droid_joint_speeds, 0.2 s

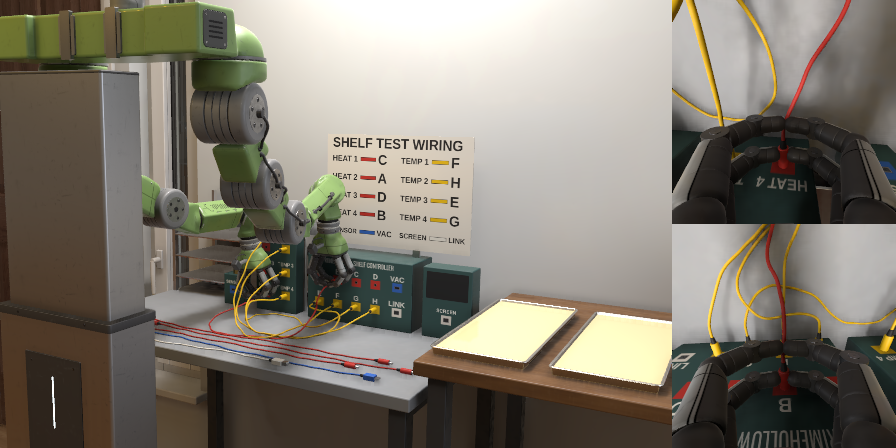R joints -10 35 9 59 138 119 61, 644 -100 905, 11 0 -99, 3 100 0, 0, tips 19 -7 131, 18 7 130, -18 11 129, -18 -11 130. L joints -5 29 22 38 154 99 63, 644 129 839, 11 -9 -99, 3 100 -9, 0, tips 18 7 131, 18 -6 131, -18 -11 130, -18 11 130. Torso joints 766. Base. Camera -1042 -1033 1351, 87 47 -14, 48 -88 1

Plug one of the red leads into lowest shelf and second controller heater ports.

[0.00, 0.00, 0.00, 0.00, 0.00, 0.00, 0.00, 1.00, 0.000, 0.000, 0.000, 0.000, 0.000, 0.000, 0.000, 0.000, 0.000, 0.000, 0.000, 0.000, 0.00, 0.00, 0.00, 0.00, 0.00, 0.00, 0.00, 1.00, 0.000, 0.000, 0.000, 0.000, 0.000, 0.000, 0.000, 0.000, 0.000, 0.000, 0.000, 0.000, 0.000, 0.000, 0.000, 0.00]
